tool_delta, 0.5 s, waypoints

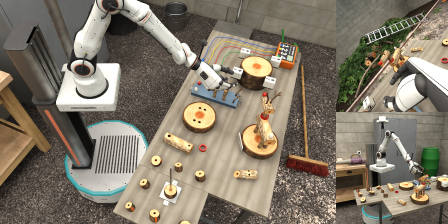R 324 955 927, 86 40 32, 24 25 -94, 23, tips 21 35 177, 21 97 178, 9 62 106, -14 57 94, -30 56 85. Base. Camera 2026, 0 80 60, 100 0 0

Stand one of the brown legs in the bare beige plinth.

R390452443471481483500t500499500i500500500m500500500r500500500l500500499 B500500500
